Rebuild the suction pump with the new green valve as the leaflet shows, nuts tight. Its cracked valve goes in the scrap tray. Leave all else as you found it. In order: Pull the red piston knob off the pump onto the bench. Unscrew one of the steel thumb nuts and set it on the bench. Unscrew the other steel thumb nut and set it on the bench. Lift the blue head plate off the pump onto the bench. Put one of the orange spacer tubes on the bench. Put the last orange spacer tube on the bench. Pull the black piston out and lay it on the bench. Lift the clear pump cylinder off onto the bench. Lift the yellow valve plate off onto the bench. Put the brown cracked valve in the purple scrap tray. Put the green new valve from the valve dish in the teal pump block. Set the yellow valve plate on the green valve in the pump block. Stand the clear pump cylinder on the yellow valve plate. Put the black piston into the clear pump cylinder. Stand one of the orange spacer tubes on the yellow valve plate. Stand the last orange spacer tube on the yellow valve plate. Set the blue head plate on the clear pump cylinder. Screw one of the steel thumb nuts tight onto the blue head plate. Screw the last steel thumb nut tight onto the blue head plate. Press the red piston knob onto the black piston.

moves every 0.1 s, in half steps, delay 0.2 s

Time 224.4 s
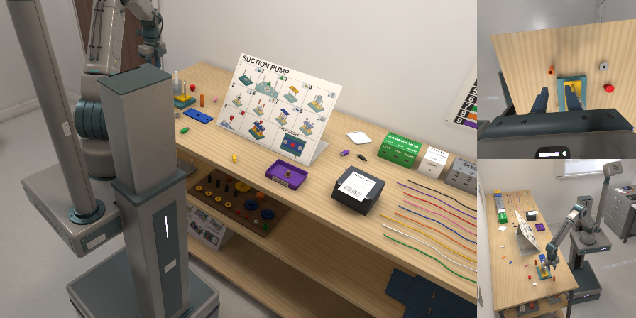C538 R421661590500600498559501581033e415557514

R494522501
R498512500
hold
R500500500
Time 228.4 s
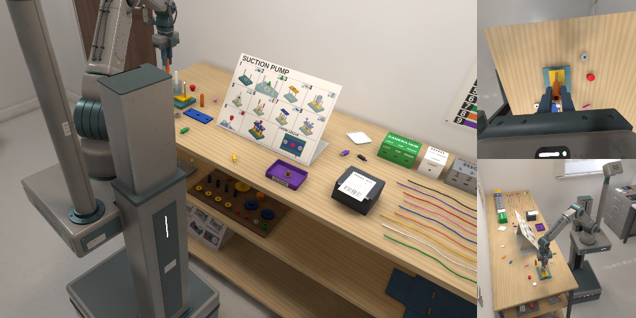C538 R436649595500600499559501581016e421558515

R500510500
R500510500
hold
hold
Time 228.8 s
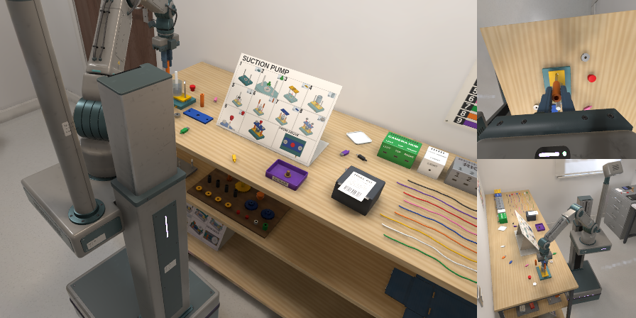C538 R436651595500600499559501581016e421559515

hold
R500522500
R500544500
R500560500
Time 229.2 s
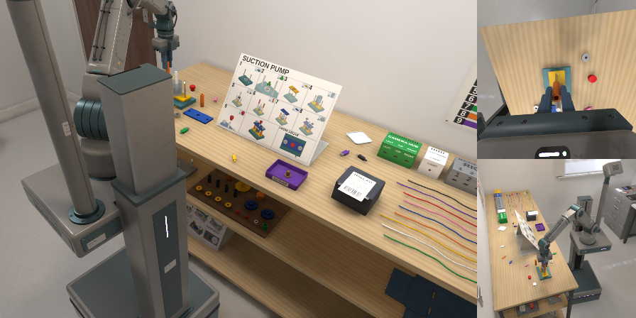C538 R436653595500600499559501581016e421559516

R500562500
R500558500
R500546500
R502530500
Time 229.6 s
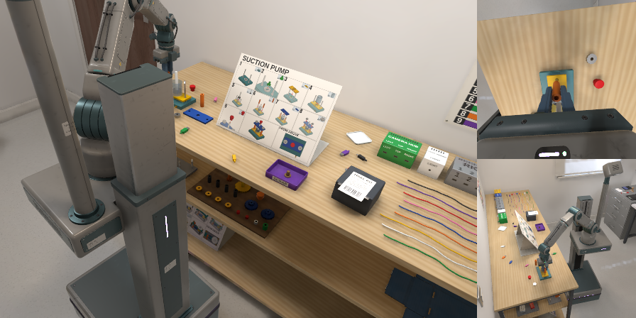C538 R436665595500600499559501581016e421563519

R502516500
hold
hold
R500500500
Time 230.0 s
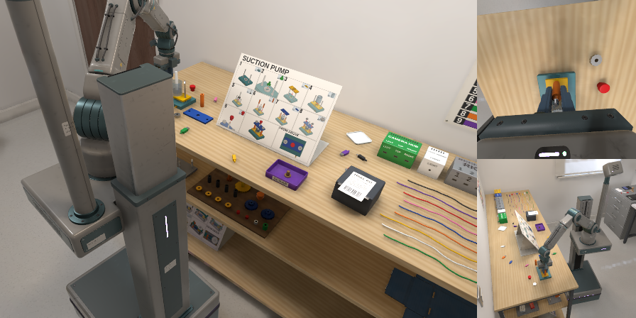C538 R436671595500600499559501581016e422565522

hold
hold
hold
R500500500500500500512
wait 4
